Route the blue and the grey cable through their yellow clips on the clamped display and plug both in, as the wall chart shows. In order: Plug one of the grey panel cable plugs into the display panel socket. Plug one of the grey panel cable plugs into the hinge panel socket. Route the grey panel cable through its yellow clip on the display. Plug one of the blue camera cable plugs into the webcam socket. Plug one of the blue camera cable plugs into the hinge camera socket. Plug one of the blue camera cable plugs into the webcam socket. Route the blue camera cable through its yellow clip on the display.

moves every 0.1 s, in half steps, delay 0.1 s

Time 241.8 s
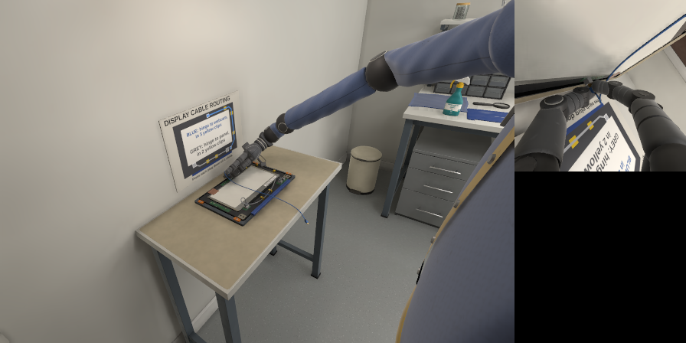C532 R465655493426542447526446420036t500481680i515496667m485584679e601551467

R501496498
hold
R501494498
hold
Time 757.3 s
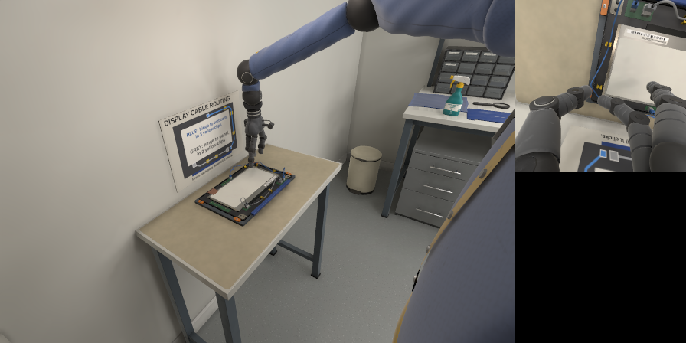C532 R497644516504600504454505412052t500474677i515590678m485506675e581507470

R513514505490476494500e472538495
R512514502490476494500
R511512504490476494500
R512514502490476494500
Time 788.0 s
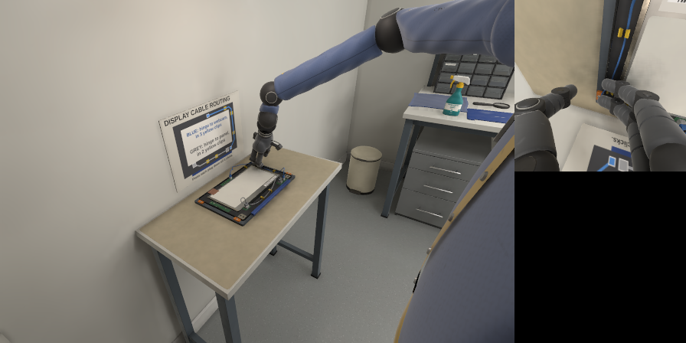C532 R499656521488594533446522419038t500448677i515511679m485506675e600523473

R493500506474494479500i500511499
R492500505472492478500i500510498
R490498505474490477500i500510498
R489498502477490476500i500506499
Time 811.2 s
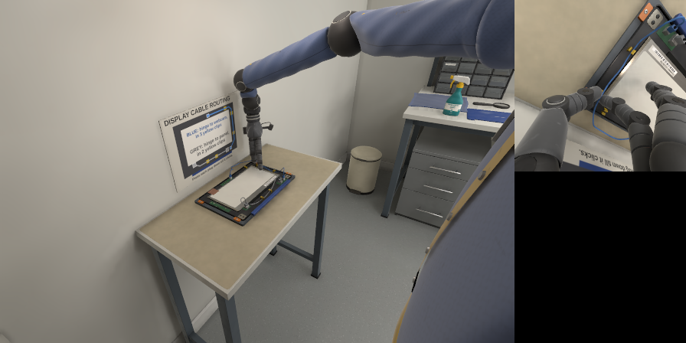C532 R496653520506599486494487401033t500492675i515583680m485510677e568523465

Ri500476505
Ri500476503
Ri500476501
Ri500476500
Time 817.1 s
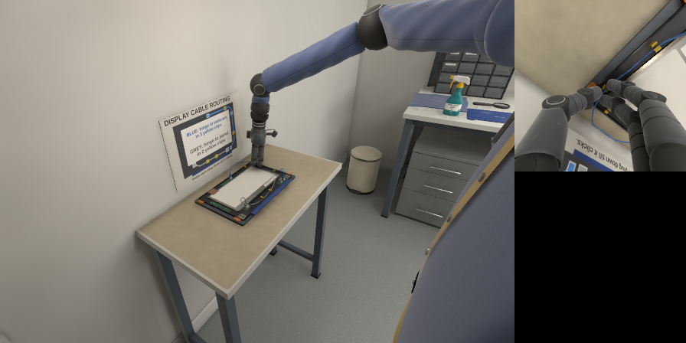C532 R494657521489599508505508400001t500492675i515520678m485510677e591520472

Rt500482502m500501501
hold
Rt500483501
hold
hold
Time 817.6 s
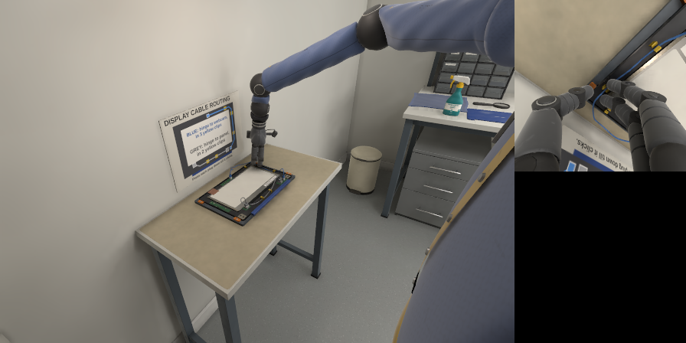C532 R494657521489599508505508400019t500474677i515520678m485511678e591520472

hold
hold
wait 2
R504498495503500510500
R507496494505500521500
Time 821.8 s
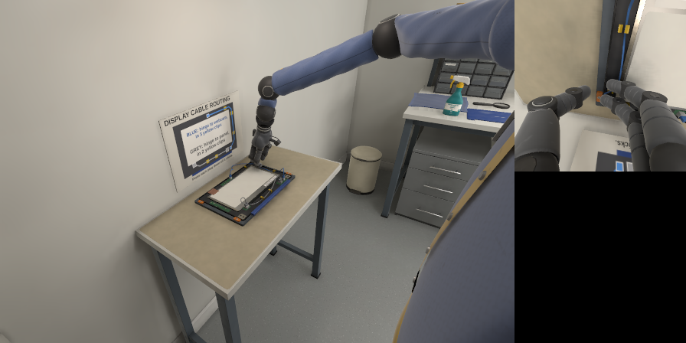C532 R499656522487596524442512419021t500472676i515521676m485511678e604527473

Ri500500502
Ri500497502
Ri500495502
R501494498i500493501
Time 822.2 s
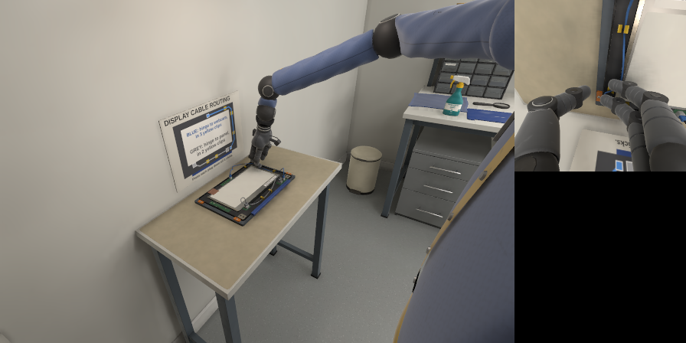C532 R499656522487596524442512419022t500472676i515522678m485511678e604527473

R501490498i500493501
R501482498i500496500
R499476497i500502499
R499472491496508500500i500504499
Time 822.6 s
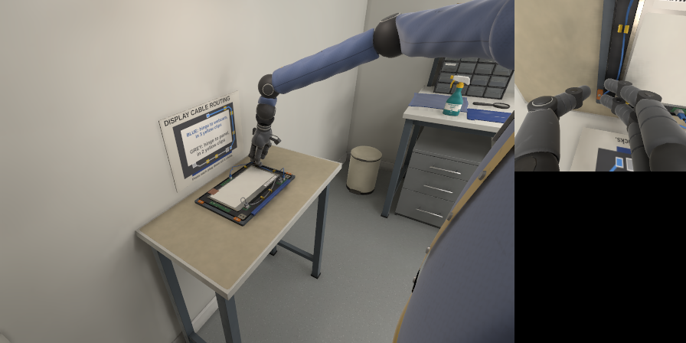C532 R499654522487596524442512419019t500472676i515516679m485511678e605527473

R499472485490518498500
R495470481485514494500i500503500
R491472479485502490500
R492478482491496490500
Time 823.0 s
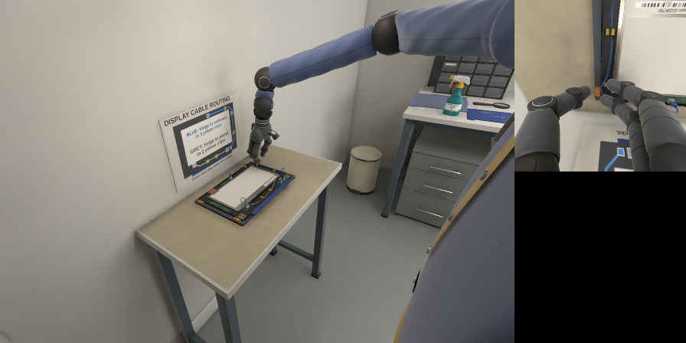C532 R498649519490598518436507423021t500472676i515520678m485511678e603525473

R495488490496498494500
hold
hold
hold
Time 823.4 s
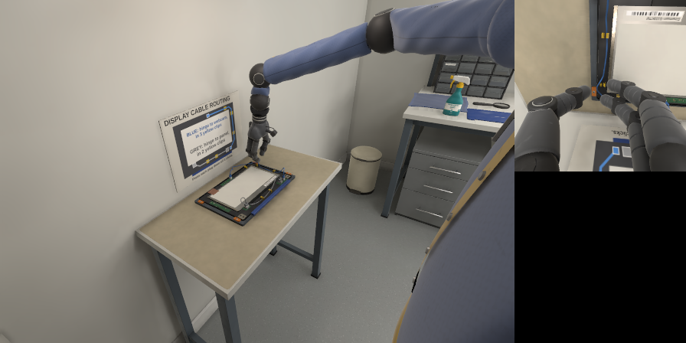C532 R498647518493599514438507422021t500472676i515521678m485511678e599523473

R499498502499488497500
R500500504495474496500
R502502507494470493500
R502502507494470493500
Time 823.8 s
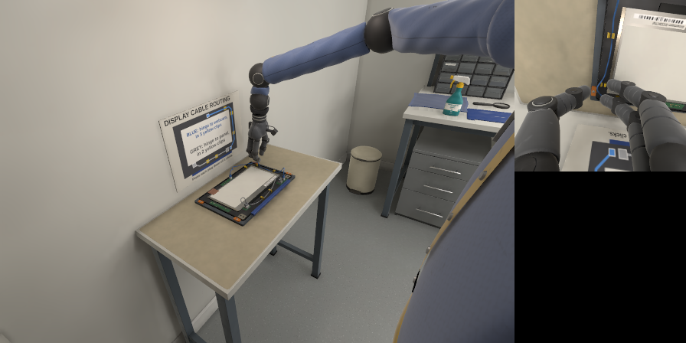C532 R498648519494599511447506415021t500472676i515521678m485511678e597523473

R502500507494470493500e466496493
R503500508494470493500
R502500505494468493500
R502500505494468493500
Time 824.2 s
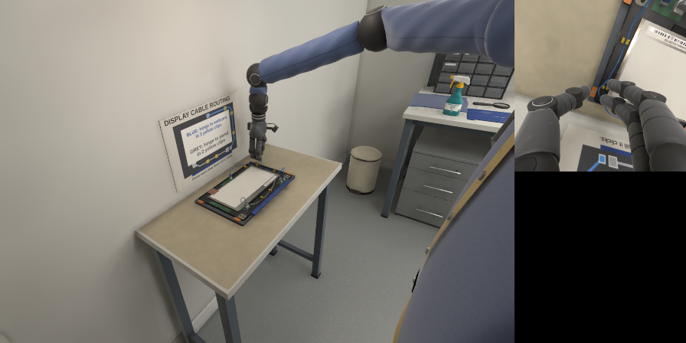C532 R498649521497600505468504406021t500472676i515521678m485511678e592521472

R503500508494470493500
R501500509494470493500
R500500506494470493500
R500498504494472493500
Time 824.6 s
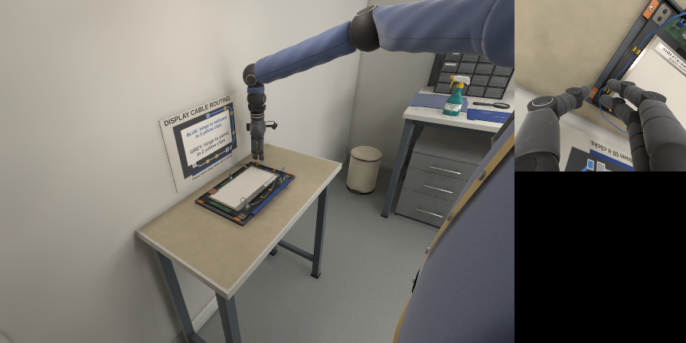C532 R499650523501600499492499400021t500472676i515521678m485511678e583521470

R502498501495482496500
hold
hold
hold
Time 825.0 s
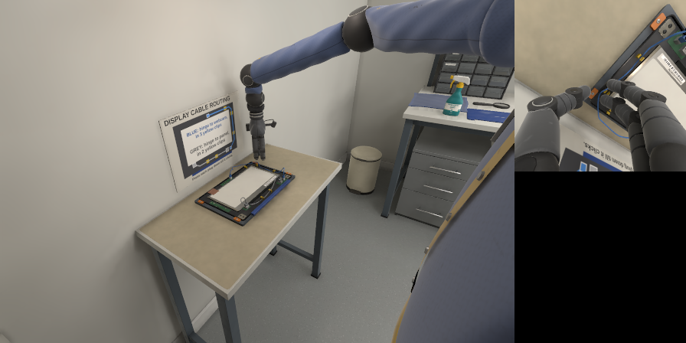C532 R499650523503600497500497400021t500472676i515521678m485511678e580521469

R499496497
hold
hold
hold
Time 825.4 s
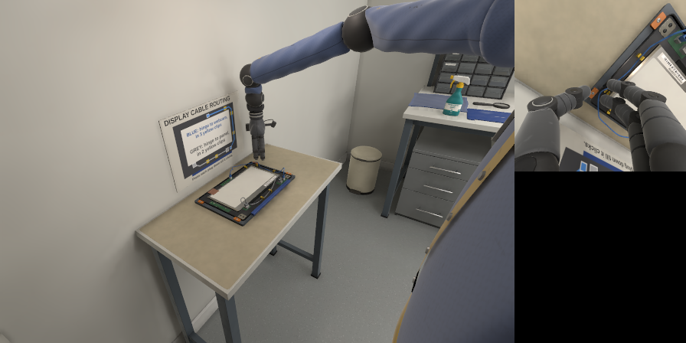C532 R499650523503600497500497400021t500472676i515521678m485511678e579521469

Rt500518499i500514501m500510499
R501496496i500523504m500515502
Rt500518498i500523503m500523505
Ri500523502m500523505
Ri500523500m500523503
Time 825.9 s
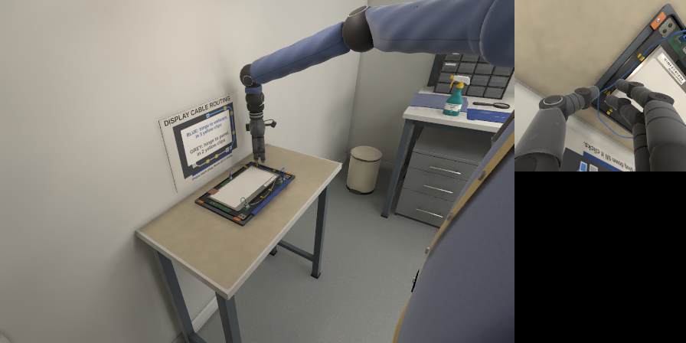C532 R499650523503600497500497400021t500489675i515539681m485524680e580521469

Rt500501500i500523499m500523501
Ri500520498m500524500
Ri500516499m500524499
Ri500511499m500524497
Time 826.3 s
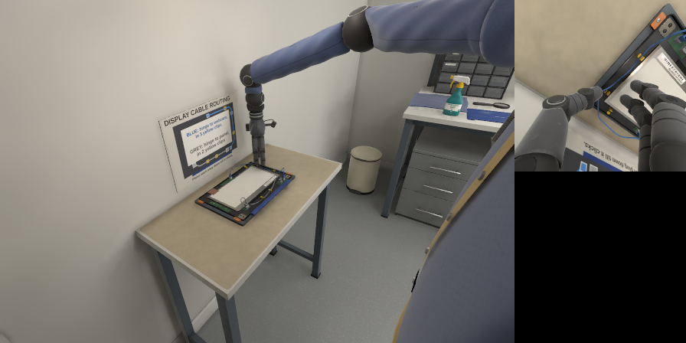C532 R499650523503600497500497400044t500492675i515565681m485552684e580521469

Ri500509500m500520497
Ri500509499m500516497
Ri500508499m500511498
R501498496500502500500i500508499m500509498
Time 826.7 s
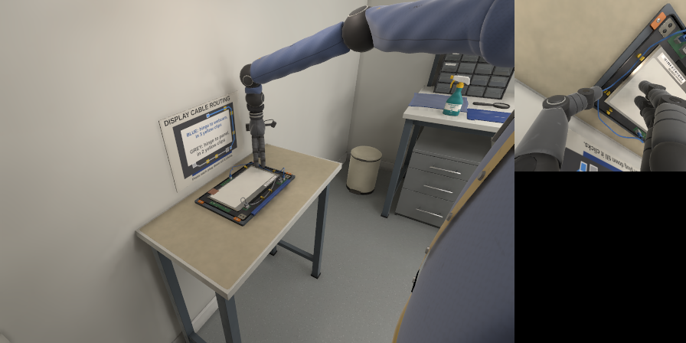C532 R499650523503600497500497400065t500492675i515580680m485580680e580521469

R503504493497508501500i500508499m500508499
R505510491494516504500i500507499m500507499
R507514492493516506500i500504499m500504499
R507516492494512504500
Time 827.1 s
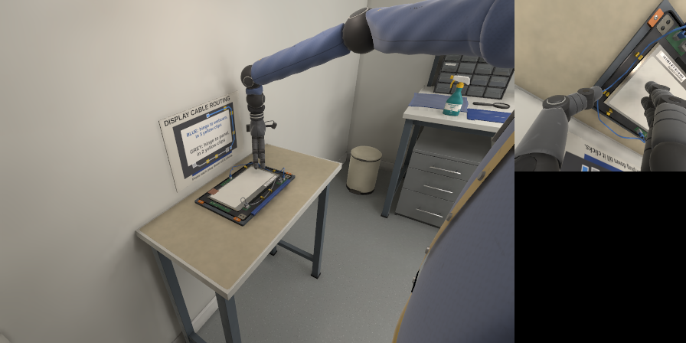C532 R499651523502600495494495400074t500492675i515589679m485589679e581523469

R505510493
R500500496499502502500
hold
R501496496
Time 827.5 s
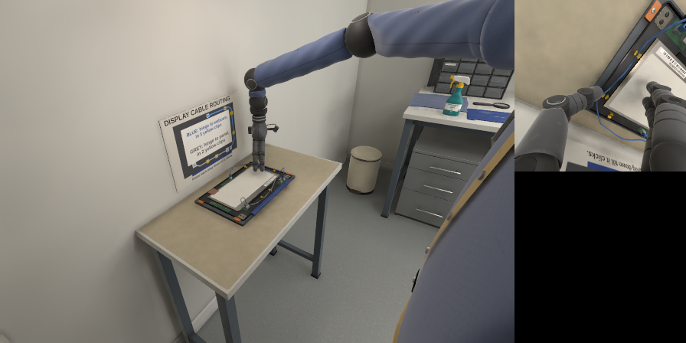C532 R500654522499600492489492401075t500493675i515590678m485590678e582525470

hold
hold
hold
R501504498
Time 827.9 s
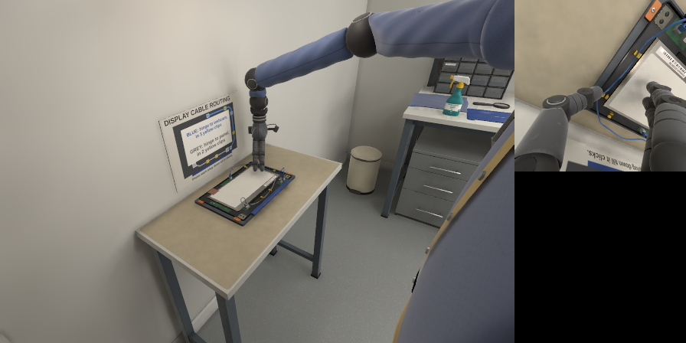C532 R500654522499600492489492401075t500492675i515590678m485590678e583525470

R500512500
R501516498
R501512498
R501508496
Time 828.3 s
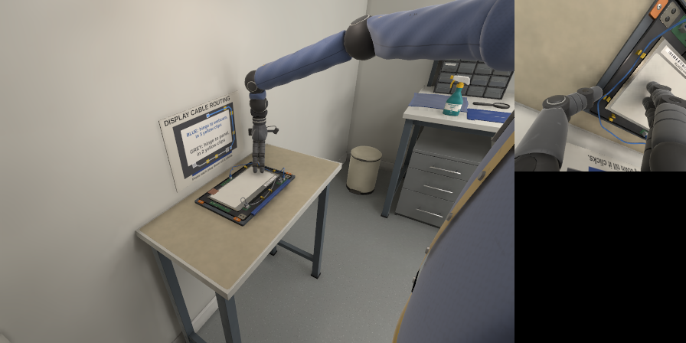C532 R500657522499600492489492401075t500492675i515590678m485590678e582527469

R500504496
hold
hold
hold
R498496493
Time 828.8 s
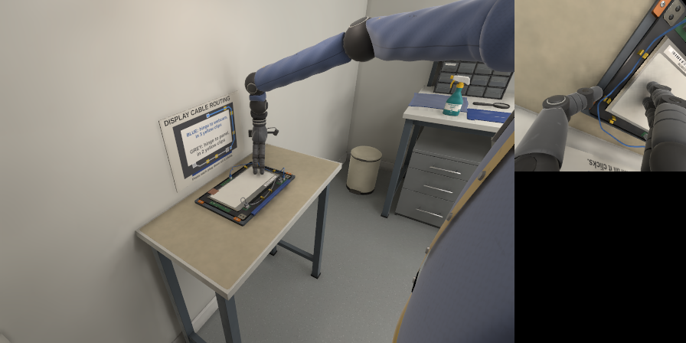C532 R500658522499600492489492401075t500493675i515590678m485590678e581528469

R497496492
R497494492
R497492490
R495488490
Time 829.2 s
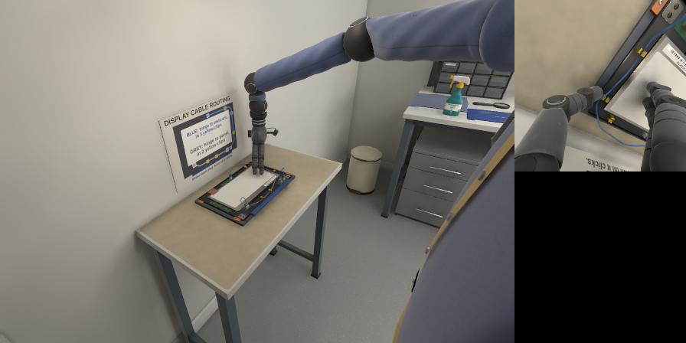C532 R499658522499600492489492401075t500493675i515590678m485590678e581528469

R495488492
R495488492
R497488492
R497488492e482496497
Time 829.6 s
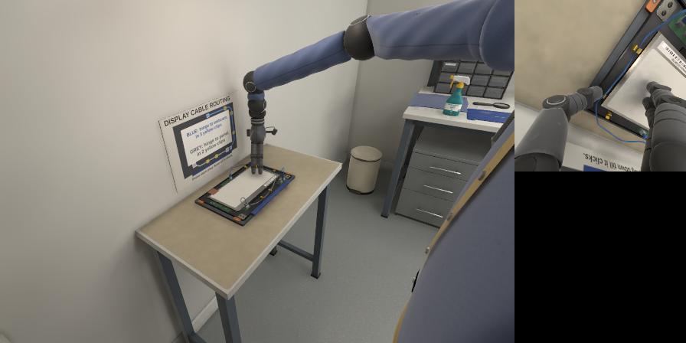C532 R498656520499600492489492401076t500492675i515590678m485590678e581527469

R498488493
R496486494
R498488495
R498492495
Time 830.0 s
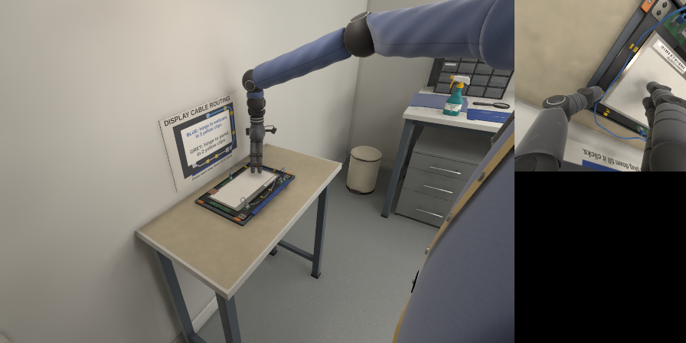C532 R497654520499600492489492401076t500492675i515590678m485590678e581525469

hold
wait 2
Rm500497500
Rm500481506
Rm500476507
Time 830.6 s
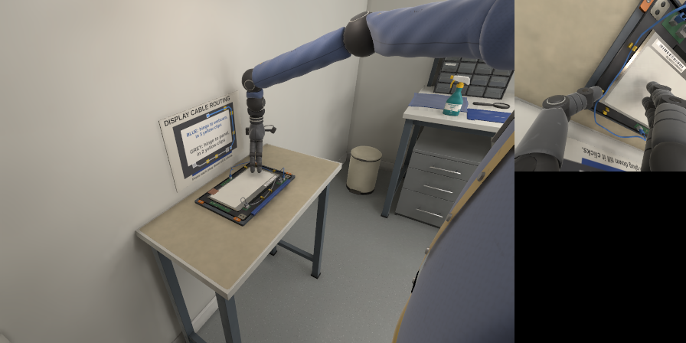C532 R497654519499600492489492401073t500492675i515590678m485586679e581524469

Rm500476506
Rm500476504
Rm500476502
Rm500476501
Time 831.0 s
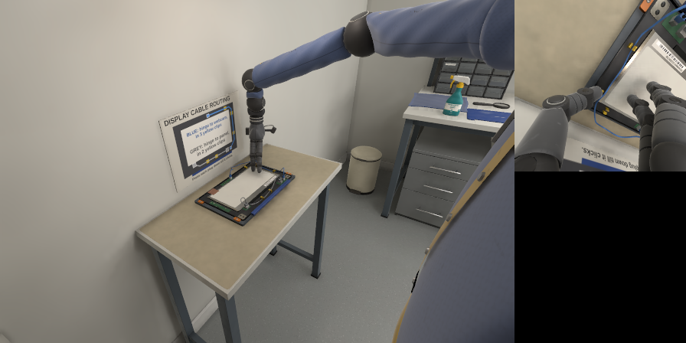C532 R497654519499600492489492401060t500492675i515590678m485559686e581524469

Rm500476499
Rm500476498
Rm500477496
Rm500480496
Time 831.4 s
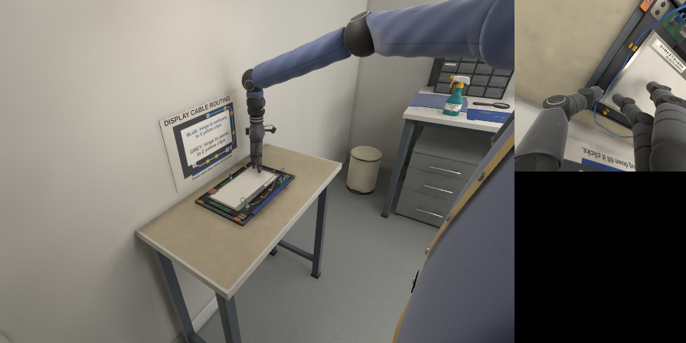C532 R497654519499600492489492401046t500492675i515590678m485530685e581524469

Rm500486495
Rm500490496
Rm500493496
Rm500495497
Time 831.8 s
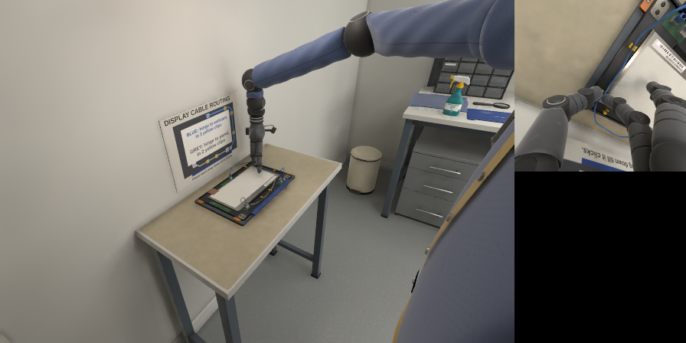C532 R497654519499600492489492401037t500492675i515590678m485513680e581524469

hold
hold
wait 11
R501494498496498494500
R500490500491494490500
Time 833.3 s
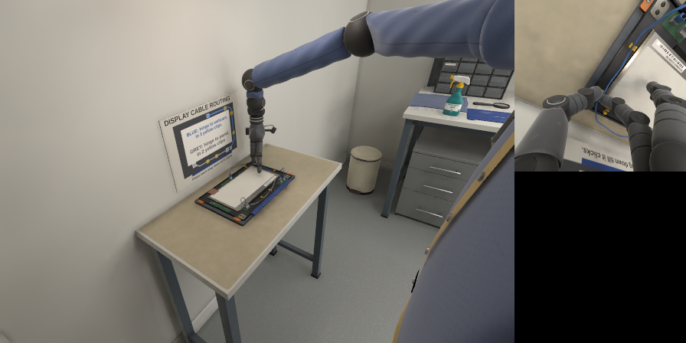C532 R497654519499600492489492401036t500492675i515590678m485510678e581524469

R496490500489492489500
R496490500493492491500
R498492499496494494500
hold
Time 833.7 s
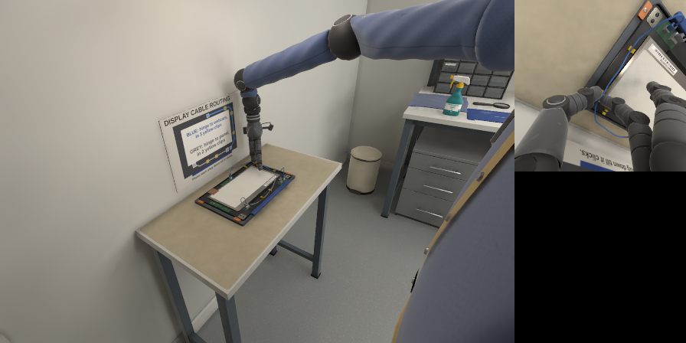C532 R496653520506599485494486401036t500492675i515590678m485510678e567525465

hold
hold
hold
Ri500500499
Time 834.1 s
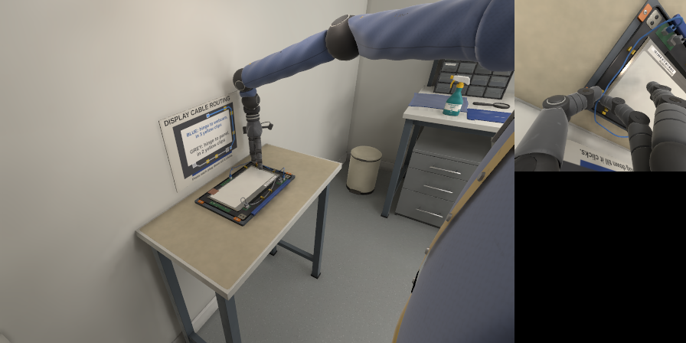C532 R497653520506599485494485401036t500492675i515590678m485510678e567526464

Ri500491502
Ri500476507
Ri500476506
Ri500476505
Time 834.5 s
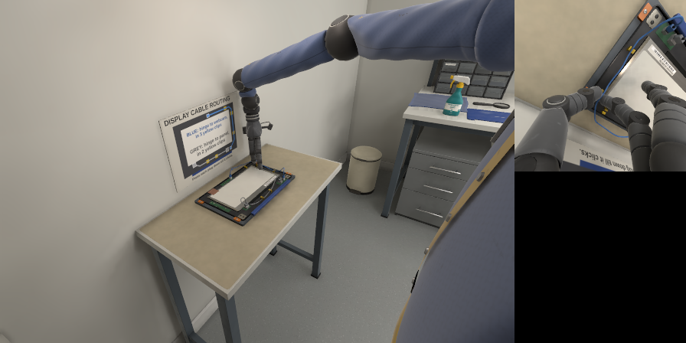C532 R496653520507599485494485401029t500492675i515577682m485510678e566526464

Ri500476503
Ri500476502
Ri500476500
Ri500481499
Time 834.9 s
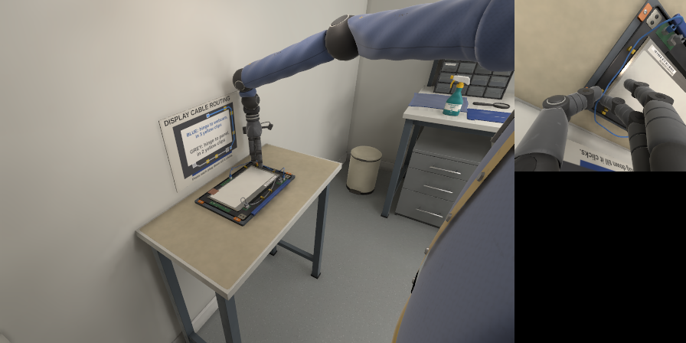C532 R496653520507599485494485401015t500492675i515548686m485510678e566526464

Ri500486498
Ri500490497
Ri500493497
Ri500494497
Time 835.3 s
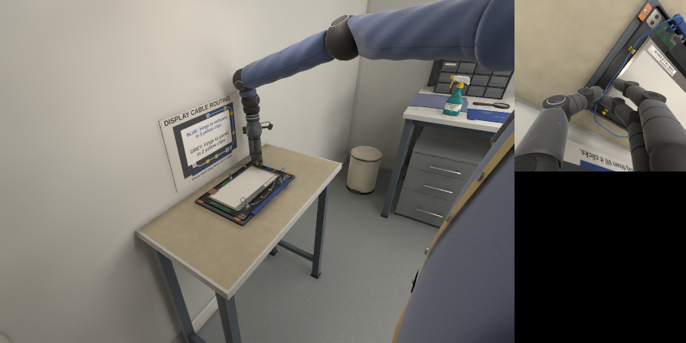C532 R496653520507599485494485401005t500492675i515529683m485510678e566526464

Ri500494497
Ri500494497
Ri500495497
hold
hold
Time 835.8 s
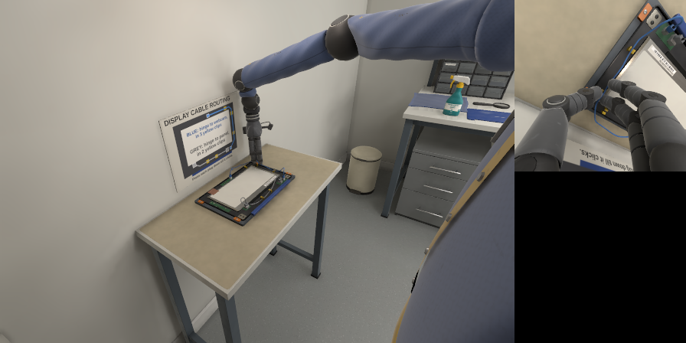C532 R496653520507599485494485401001t500492675i515521679m485510678e566526464

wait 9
R500498496504500500500
R497500497509500499500
R496500499511498504500
R494500498512496509500
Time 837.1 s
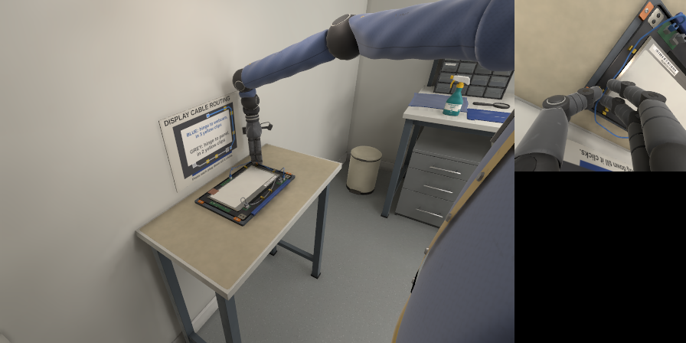C532 R496653521507599489494489401001t500492675i515521678m485510678e570525466

R498502499510494513500
R496502499508492512500
R498500499506492511500
R495498496507494509500
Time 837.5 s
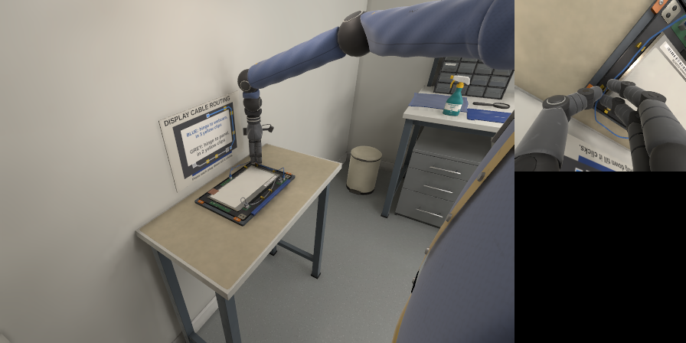C532 R495655521500600496500496400001t500492675i515521678m485510678e579524469

R499498497504496506500
hold
hold
R501496496
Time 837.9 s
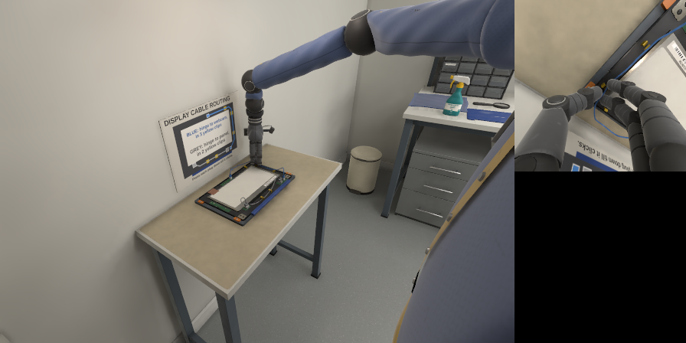C532 R494655521497600498502498400001t500492675i515521678m485510678e582523469

hold
hold
hold
R501500498503500503500
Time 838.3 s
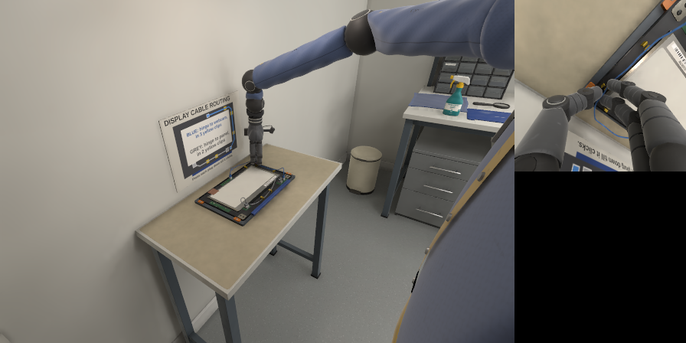C532 R494655521496600498502498400001t500492675i515521678m485510678e582523470

R501502498504500506500
R503504497506500507500
R501502496506500507500
R501502496
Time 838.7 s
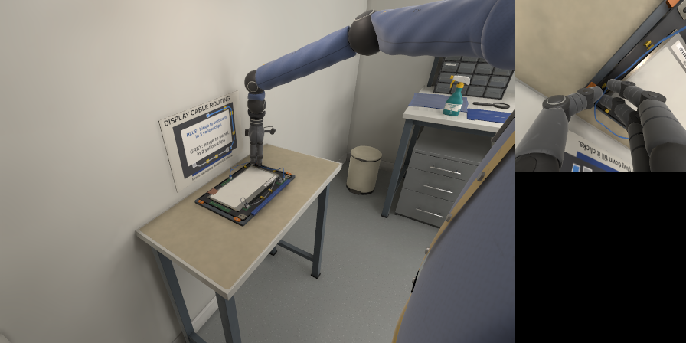C532 R494656522493600501502501400001t500492675i515521678m485510678e586524470

R501500498501500503500
R500498496501500503500
hold
R501496496
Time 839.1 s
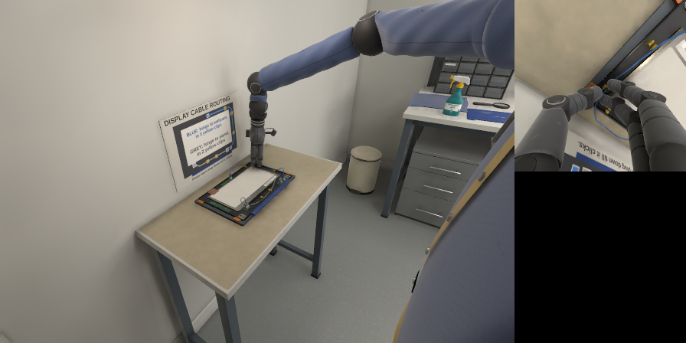C532 R495657522491600502502503400001t500492675i515521678m485510678e589524471

hold
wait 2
R499498497
hold
hold
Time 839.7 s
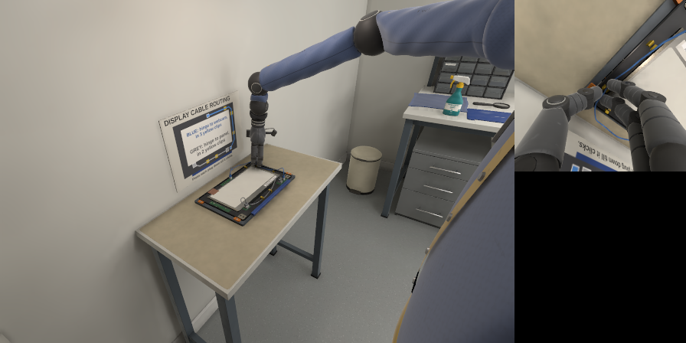C532 R495657522491600503502503400001t500492675i515521678m485510678e589524471

hold
hold
R501498496
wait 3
Rt500483501m500501500
hold
Rt500482501
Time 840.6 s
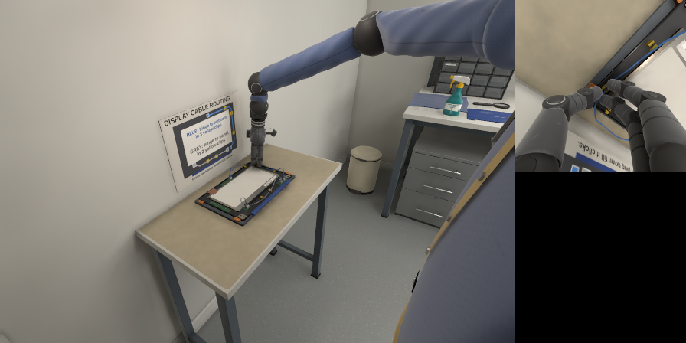C532 R495657522491600502502503400008t500485676i515520678m485510678e589524471

Rt500487501
hold
hold
hold
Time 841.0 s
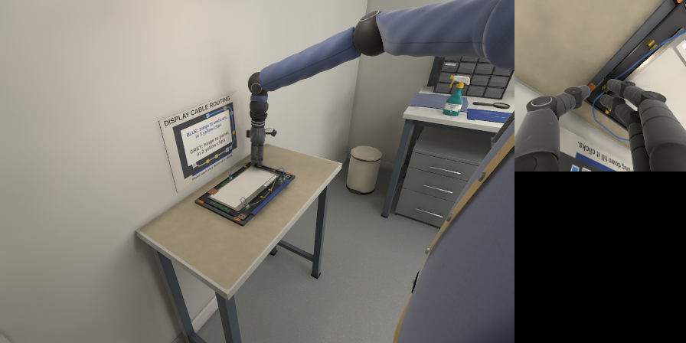C532 R495657522491600502502503400024t500470677i515520678m485511678e589524471

hold
hold
R503496497504498512500
R507494494508496524500
R513492494509496531500
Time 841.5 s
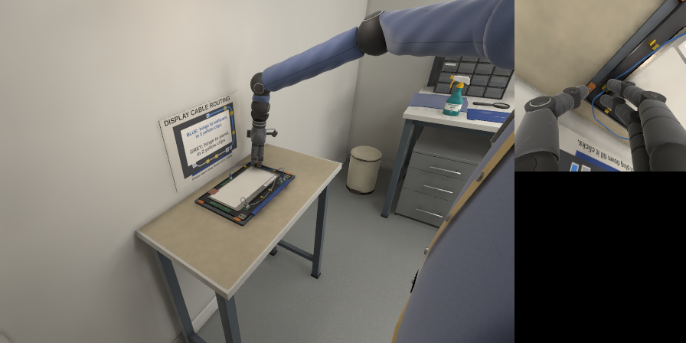C532 R495657522486599504503505400025t500468677i515520678m485511678e592524472

R509494493509496533500
R507494494508498535500
R507494492508498535500
R511494494508500535500
